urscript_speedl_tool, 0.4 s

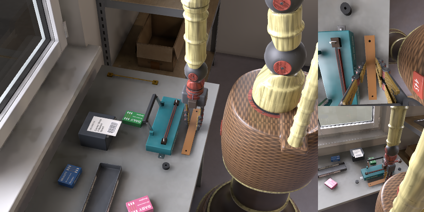R 119 1321 1168, 1 100 0, 97 -1 -25, 31. Camera 2098, -1 72 69, 100 1 0

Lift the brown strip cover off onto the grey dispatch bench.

speedl(in_tool([0.001, 0.001, 0.012, 0.00, 0.00, 0.00]), a=5)
rq_move(206)
